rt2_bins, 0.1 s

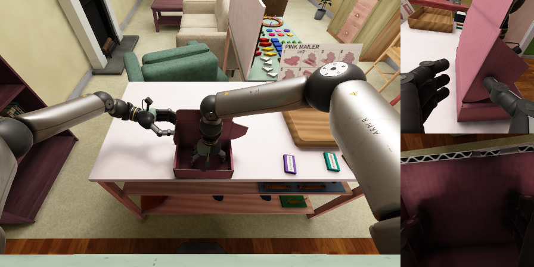R 505 -32 819, 0 1 -100, 4 100 1, 111, tips 0 -66 144, 23 63 147, 0 62 147, -23 63 147. L 586 106 946, -19 -95 -25, -98 17 10, 47, tips 0 32 144, 23 -33 147, 0 -33 147, -23 -33 147. Base. Head 0 52. Camera 128 3 1484, 62 0 -79, 0 -100 0

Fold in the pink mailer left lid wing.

0 128 128 128 128 128 128 35 128 128 128 128 128 128 128 128 128 128 128 128 132 119 129 128 126 131 150 128 129 128 128 128 128 128 128 128 128 128 128 128 128 128 128 128
